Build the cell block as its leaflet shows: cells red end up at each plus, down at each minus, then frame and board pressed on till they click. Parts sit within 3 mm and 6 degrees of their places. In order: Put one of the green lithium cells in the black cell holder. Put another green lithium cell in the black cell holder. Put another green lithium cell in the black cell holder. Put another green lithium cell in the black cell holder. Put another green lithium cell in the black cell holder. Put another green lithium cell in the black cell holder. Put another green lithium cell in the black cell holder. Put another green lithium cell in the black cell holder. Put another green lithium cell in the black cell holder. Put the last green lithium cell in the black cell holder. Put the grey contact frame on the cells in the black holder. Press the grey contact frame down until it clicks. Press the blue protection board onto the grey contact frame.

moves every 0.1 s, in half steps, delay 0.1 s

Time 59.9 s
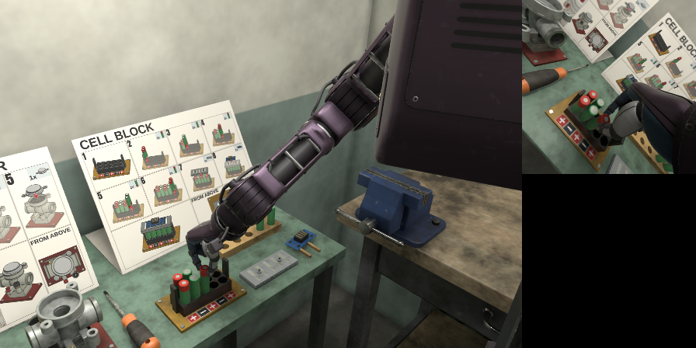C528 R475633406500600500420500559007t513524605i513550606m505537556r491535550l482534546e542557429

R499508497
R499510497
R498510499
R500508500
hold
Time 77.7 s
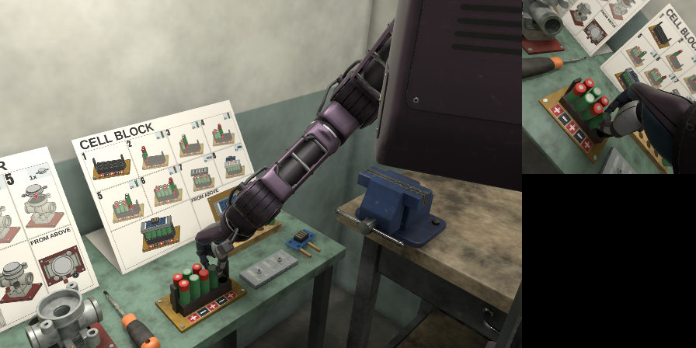C528 R479635409501600500419500559006t512527605i513553605m506537555r492535550l482534545e545556430

Rt502507498
hold
Rt501505499i501495499
Rt500501500i500499500
R499498497t499499500i500501500
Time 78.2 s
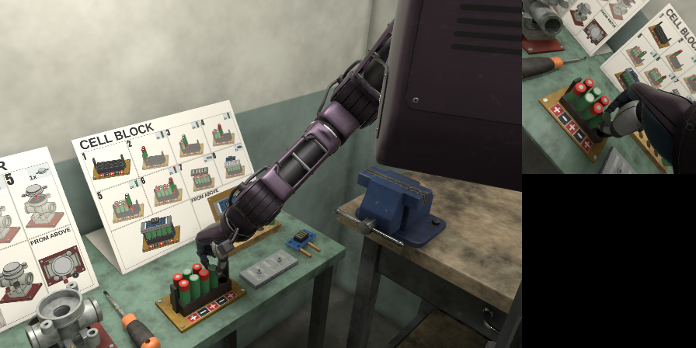C528 R479635409501600500419500559006t513527605i513553605m506537555r492535550l482534545e545556430

Rt500497500i500503500
R501492498t500493500i500505500
R501476498t500489499i500509499m500499503r500500502l500500501
R503460504t500492500i500506500r500500503l500499502
R512454521500502500500t500496500i500503500m500500505
R522458545500504500500m500500504l501499502
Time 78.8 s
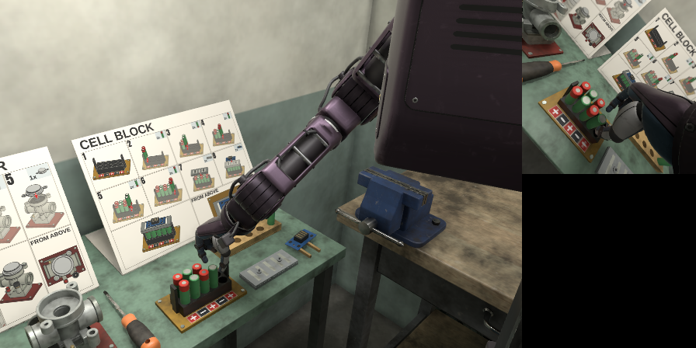C528 R479631410501600500419500559020t513517605i513562605m506536558r492535551l482533546e546555432

R533474568500506500500r500500502
R544492582500506500500m500500502l500500501e547456537
R547500589500506500500l500500501e546454534
R547500590500506500500r500499501l500500501
R547500590500506500500l500500501
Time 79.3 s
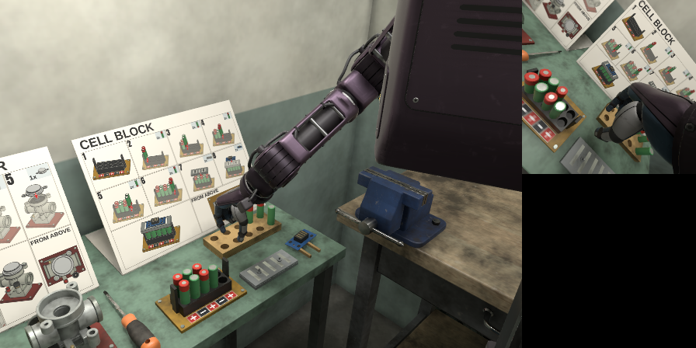C528 R488625427500600500422500563021t513516605i513562605m506536562r492535554l482532549e556544441

R548498591500506500500
R548498591500506500500r500499501
R548498591500506500500
R546500588500506500500
R543502584500506500500
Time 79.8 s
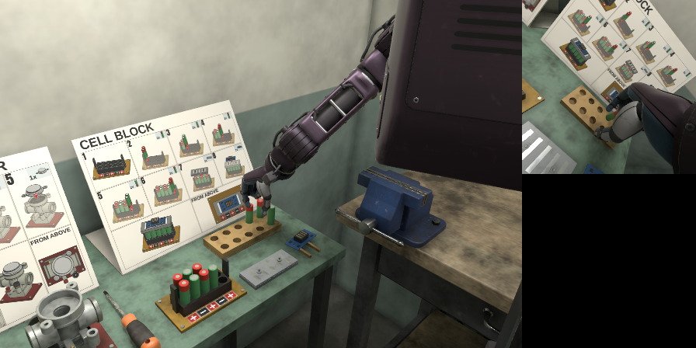C528 R500625451500600500426501567021t513516605i513562605m506536562r492534555l482532549e566535446

R537512570e507488504
R527524554502504501500e498502499
R514532530
R504530509
R500516500
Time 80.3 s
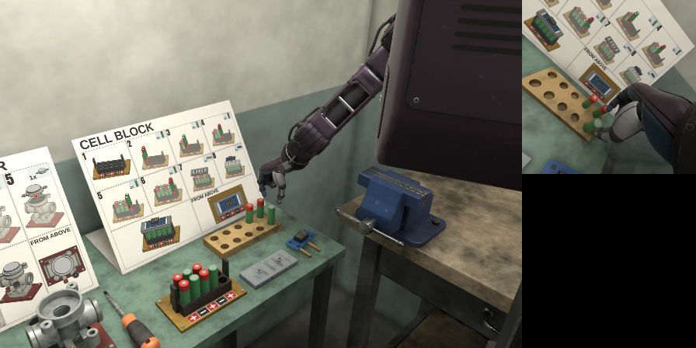C528 R509630468500600500428500570021t513516605i513562605m506536562r492533556l482532549e568534446

R499506497
hold
hold
R499510497t500507500i500495500
R499520497
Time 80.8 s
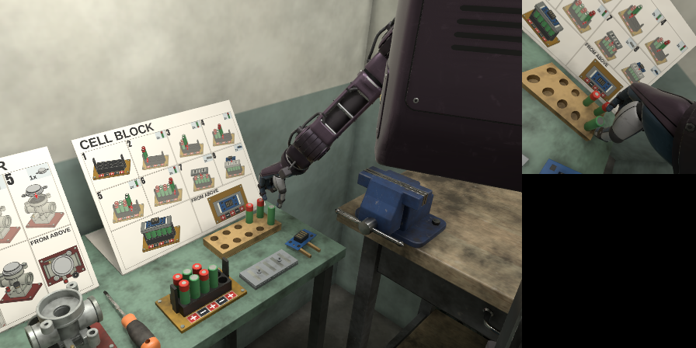C528 R509632468500600500428500570020t513516605i513562605m506536562r492533556l482532549e567536445

R499522497i500495500
R501518498t500506500i500494500
R501512498t500505500i500495500
R499506497t500506500i500494500
hold
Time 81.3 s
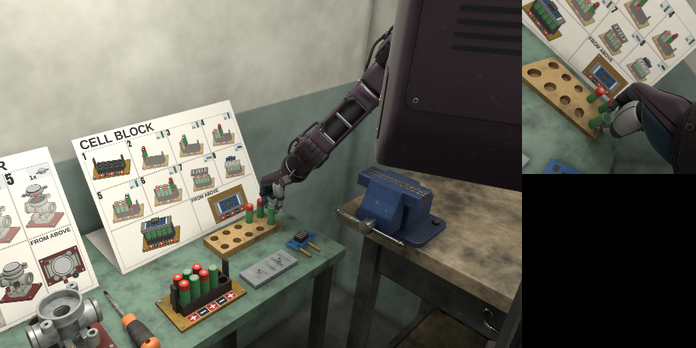C528 R509637468500600500428500570007t513526605i513554606m506536562r492533556l482532549e566540444

Rt500505498i501495498r500500499
Rt500507497i501493497m500500497r500500498l500501498
Rt500509497i501492497r500500497l501500498
R498498499i501492498l501500498
R499482497t501509498m500500497r500500498l501500498
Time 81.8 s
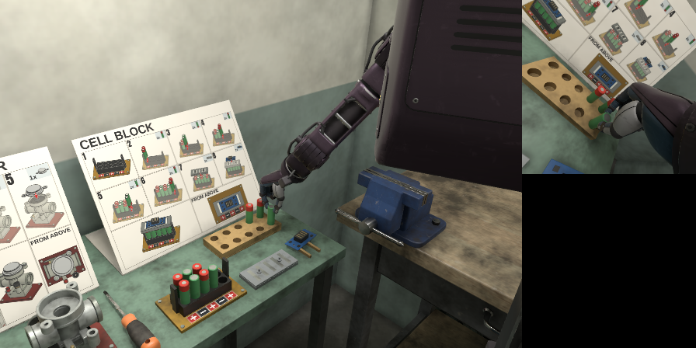C528 R509637468500600500428500570006t512527604i513553605m506537560r492533553l482533548e566540443

R499462497
R497440496500494500500m500500497r500500498
R493430487500486500500
R477436466500478500500
R459452439500470500500
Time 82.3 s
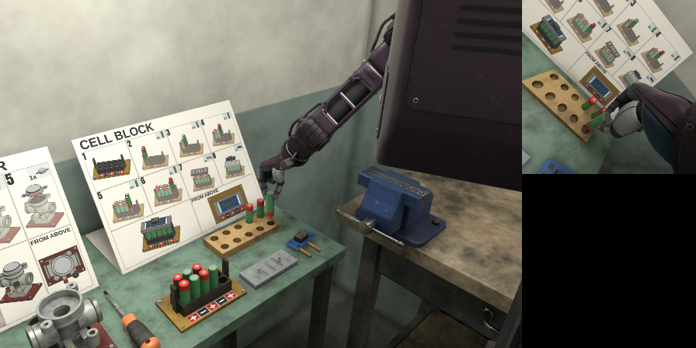C528 R508625466500600500424500565005t512527605i513553605m506537556r492533551l483533546e569532447

R445476421498468499500t501508498i501491498r499501499l500501499
R440494414498466499500e469510500
R436502412500466500500e459518497
R438504413500466500500
R439504411500466500500
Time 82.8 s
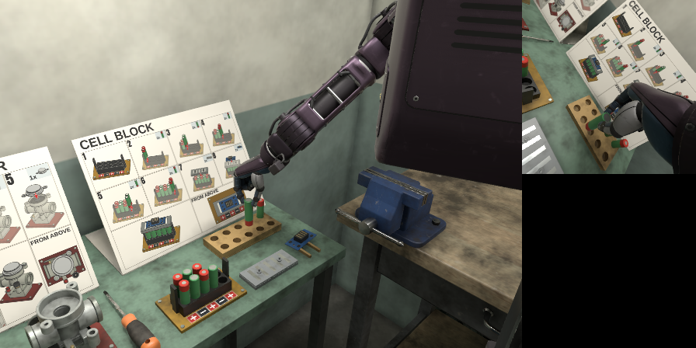C528 R494621446500600500409500540005t512527605i513553606m506537556r491534550l482534545e564531448

R440504410500466500500
R441502412500466500500
R443504418500468500500
R450508426500474500500e444516487
R458512437498482499500
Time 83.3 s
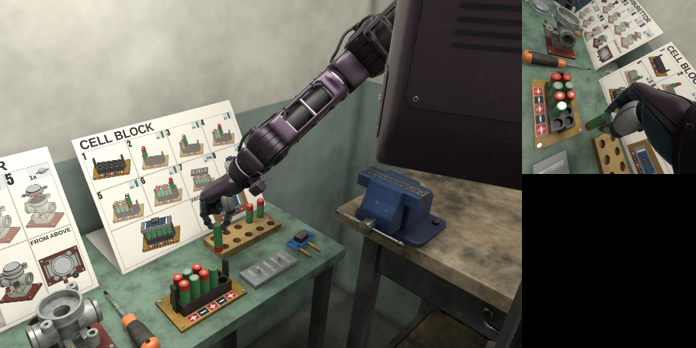C528 R479622425500600501401500512005t512527605i513553606m506537556r491534550l482534545e552537445

R471518459
R483522476499496502500
R495514488
R499504493500500500500
R501500498
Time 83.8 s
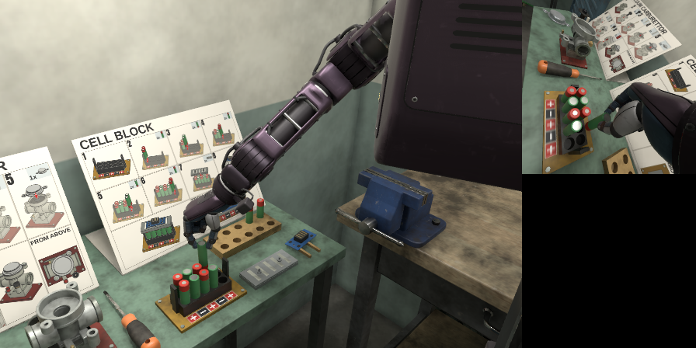C528 R473627417500600500400500506005t512527605i513553606m506537556r491534550l482534545e544542441

hold
R501500498
R503502495
R504504491
R504506491
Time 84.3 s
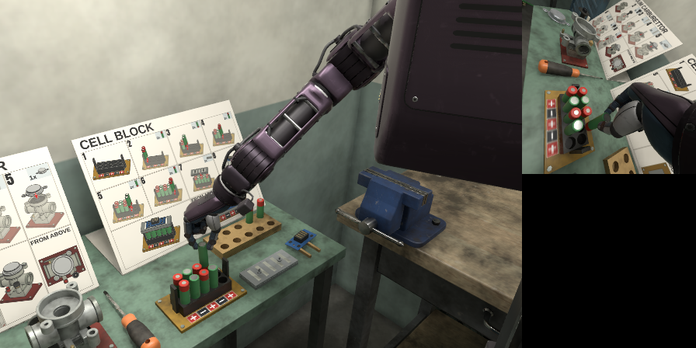C528 R474627416500600500400500506005t512527605i513553606m506537556r491534550l482534545e543542441

R504506491
R504506491
R505506489
R505506489
R503508490
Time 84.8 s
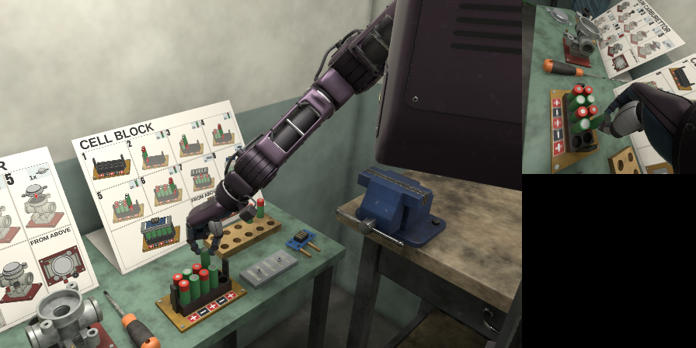C528 R475629414500600500400500506005t512527605i513553606m506537556r491534550l482534545e544544440

R501510494
R501510498
R501510498
R501510498
R501512498
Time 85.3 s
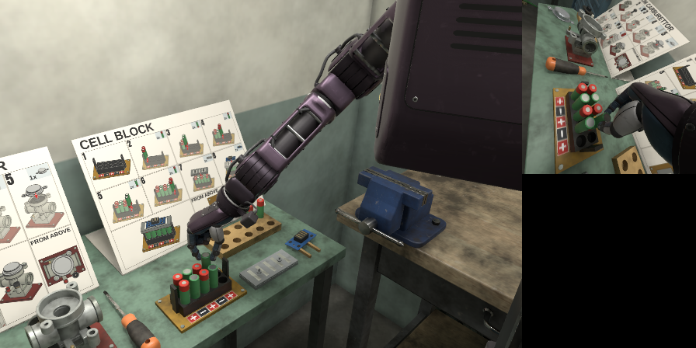C528 R475632414500600500400500506005t512527605i513553606m506537556r491534550l482534545e544546439

R501512498
R499510497
R501510498
R501510498
R501510498
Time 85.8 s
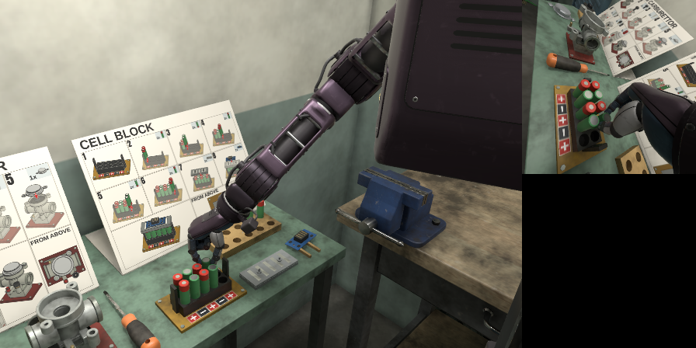C528 R475635414500600500400500506005t512527605i513553606m506537556r491534550l482534545e544547438

R501506498
R501498498
hold
hold
hold
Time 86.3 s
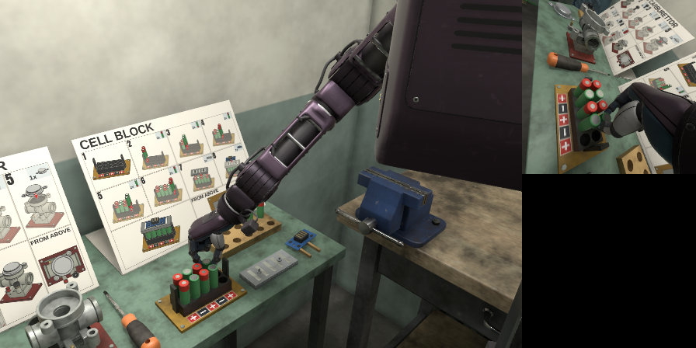C528 R475635414500600500400500506005t512527605i513553606m506537556r491534550l482534545e544548437

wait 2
Rt502507498i501493498r500501499
R501498498t500503499i500497499
R501496498t500499500i500501500r500499500
R501492498t500497500i500503500r500499501
R500476500500502500500t500495500i500505500
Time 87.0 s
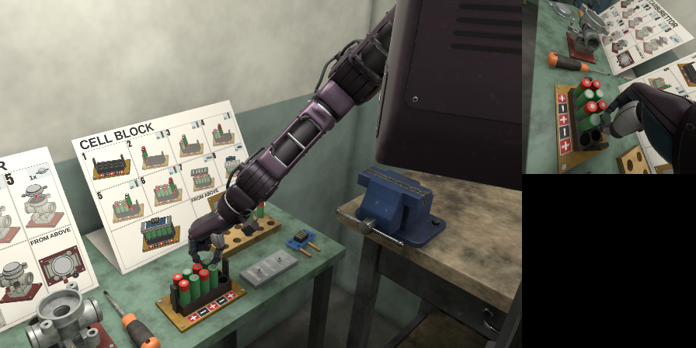C528 R476635414500600500400500506007t513526605i513554606m506537556r492535550l482534545e544548437

R501460503500506500500t500490500i500510500m500500502r500500502l500500501
R510456525500516500500t500492500i500507500l500499503
R519460552500526500500t500495500i500503500m500500505l500499503
R529474577500532500500r500500502l500499503
R535490591500536500500m499500504
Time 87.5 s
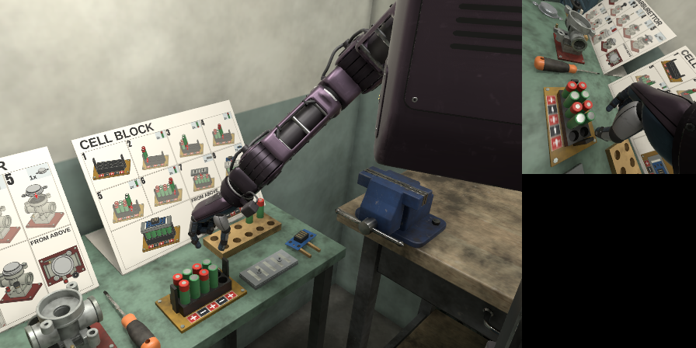C528 R477626419500600500401500517021t513516605i513563606m506536558r492534552l482533547e549543442

R538500599502538501500r500500502e536480513
R537500601502538501500t500501500r500500502l500500501
R538500602500538500500
R539500600501538498500
R536498598503538499500
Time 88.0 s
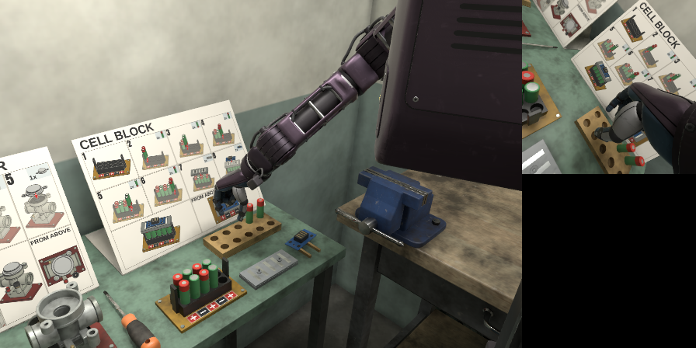C528 R487625445500600500412500548020t513517605i513562606m505536562r492534555l482533550e558538445

R535500596502536501500
R530510582500532500500
R524522563500528500500
R513530536500520500500
R504532513503510499500e483520489
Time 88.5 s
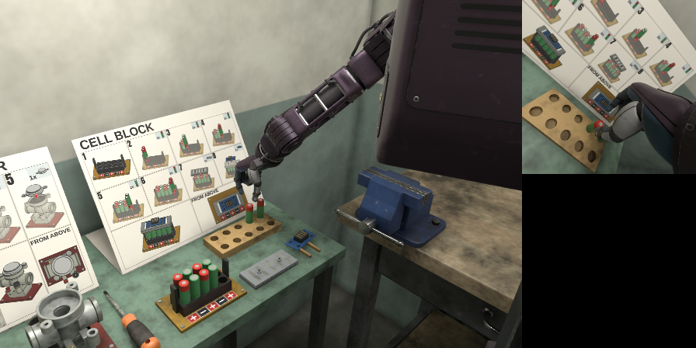C528 R495628468500600499430500572020t513517605i513562606m505536562r492534555l482533550e560537445

R499520502503504499500
hold
R501500498
hold
R501502498t500506500i500493500
R501510498
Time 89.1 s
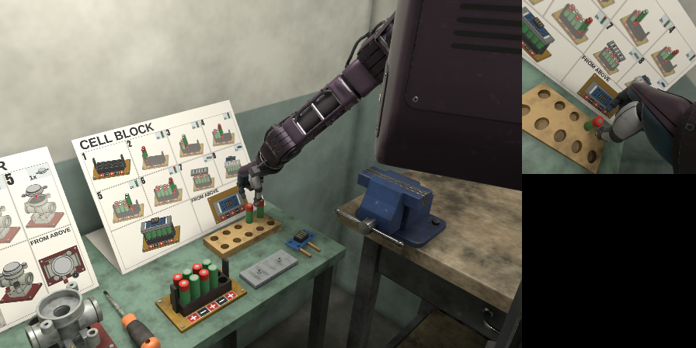C528 R495632470500600500434500575020t513517605i513562606m505536562r492534555l482533550e558540444

R501520498t500506500i500493500
R499522497t500506500i500493500
R499518497t500505500i500493500
R499512497t500506500i501492500
Rt500504499i501495499
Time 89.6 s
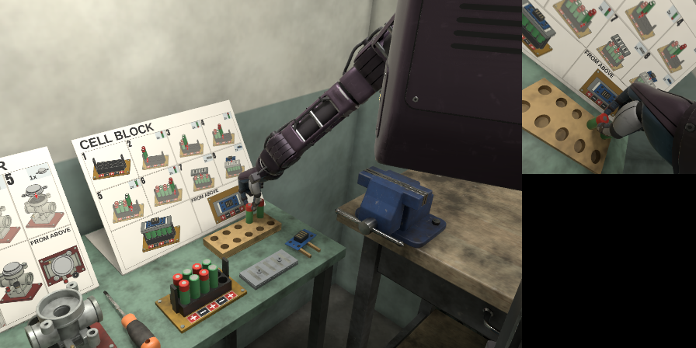C528 R496636470500600500434500575007t513525605i513553606m505536562r492534555l482533550e556543442

R501502498t501508498i502492497m500500498r500500498l501500499
Rt501508497m500500497l501500498
Ri501493497r500500497
Rt500507498m500500497l501500498
R499496497
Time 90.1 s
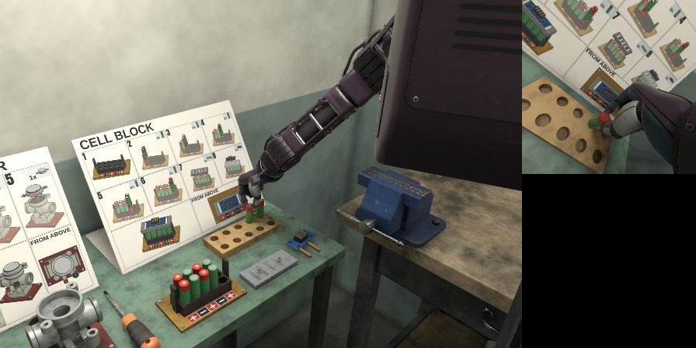C528 R496637470500600500434500575006t513526605i514552606m505537560r492534553l482533548e556544441

R499480497m500500497r500501498l500500498
R499460497
R501436498500498500500
R499418497500496500500
R497406487500494500500
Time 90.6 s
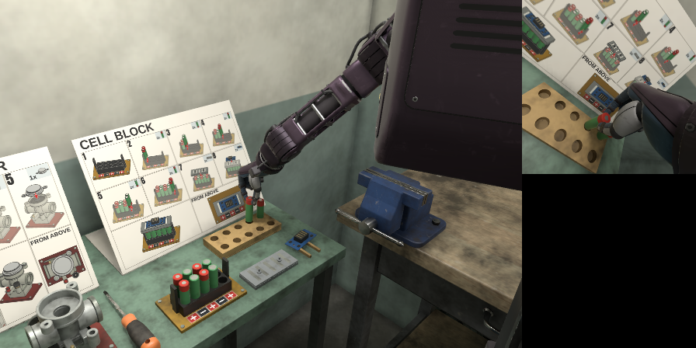C528 R495630469500600500434500575006t512525605i513552606m505537557r492534551l482533546e559539444

R495408470500492500500
R488438438500490500500t502507498r500501499l500501499e516464513
R479472407498490499500e498492504
R475494389498492499500e487516496
R476498387498492499500e482526491
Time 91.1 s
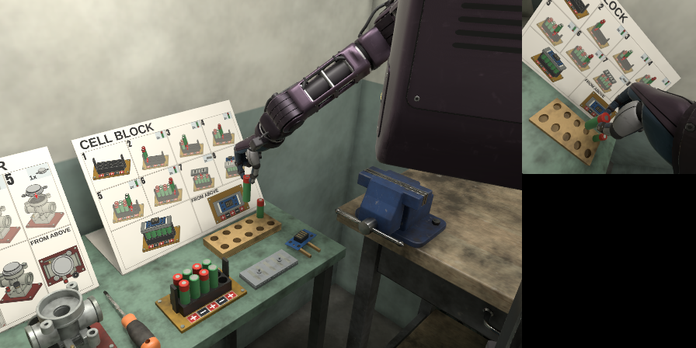C528 R493613458500600501428500570006t513525605i513552606m505537556r492535550l482533545e564528449

R476500387500492500500e477532488
R478500388500492500500e471536486
R478500388500492500500e467542481
R477502390500492500500e464544478
R478516397500490500500e460548473
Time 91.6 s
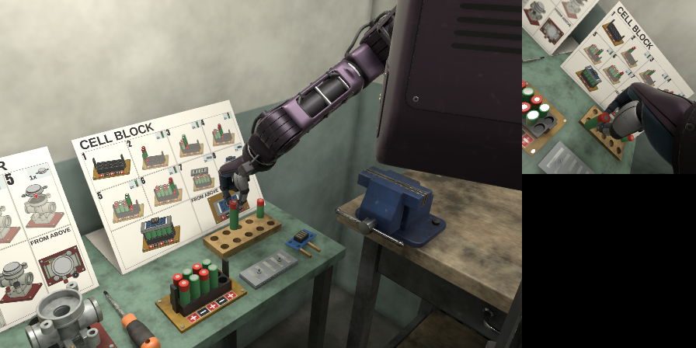C528 R488612430500600501424500565006t513525605i513552606m505537556r492535550l482534545e558537445

R481532412500492500500e462548468
R489554445498494499500e475542470
R497566479498494499500
R500562496
R501544498
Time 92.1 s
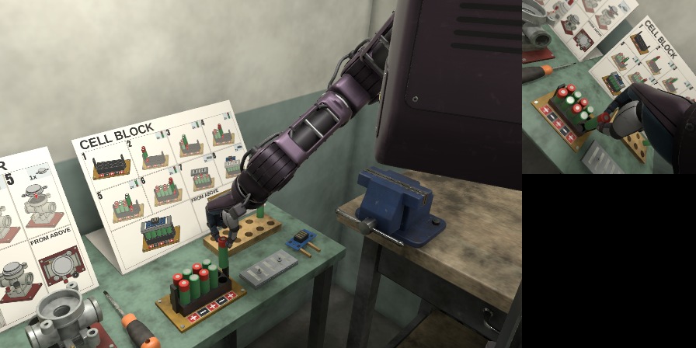C528 R484622412501600500420501560006t514525605i513551606m505537556r492535550l482534545e550548438

R501522498
hold
hold
hold
R498498499
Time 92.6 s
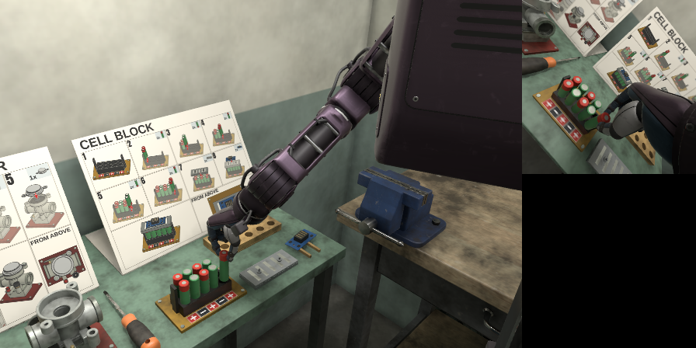C528 R484629412500600500419500559006t514525605i513551606m505537556r492535550l482534545e550551436

R497500501
R494504504
R494506504
R496508503
R500510500
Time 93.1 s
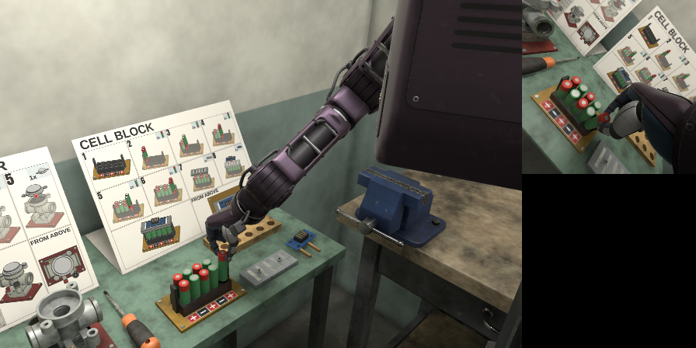C528 R483629413500600500419500559006t514525605i513551606m505537556r492535550l482534545e549551435

R501510498
R501510498
R499510497
R499510497
R499510497
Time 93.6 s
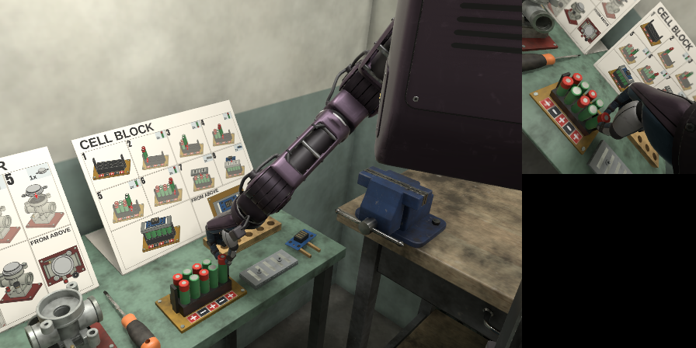C528 R483632413500600500419500559006t514525605i513551606m505537556r492535550l482534545e549553434

R501510498
R499510497
R499510497
R498510499
hold
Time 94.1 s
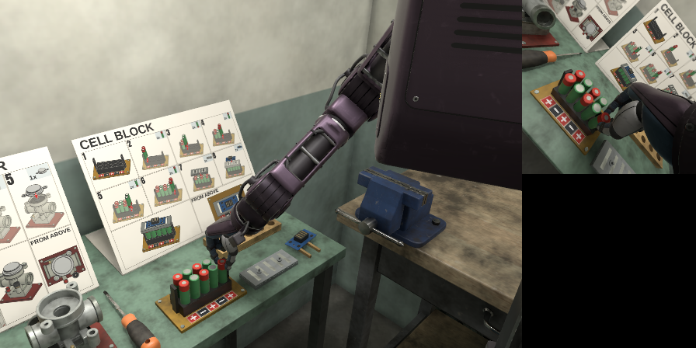C528 R483635413500600500419500559006t514525605i513551606m505537556r492535550l482534545e548554433

R501502498
R501500498
hold
hold
hold
